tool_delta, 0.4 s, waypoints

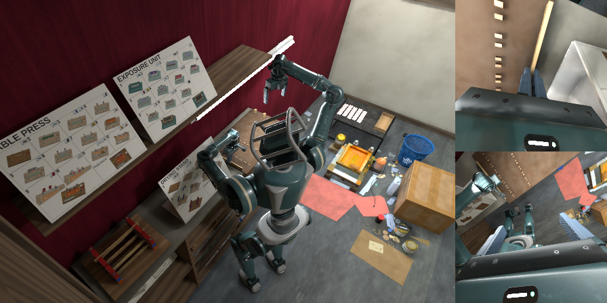R 240 932 1231, 0 100 0, 84 0 55, 110. L -5 1402 1188, -12 98 -15, -59 -19 -78, 5. Base. Camera 1430, -1 74 67, 100 1 0

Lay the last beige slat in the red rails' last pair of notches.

L508508454500500498495
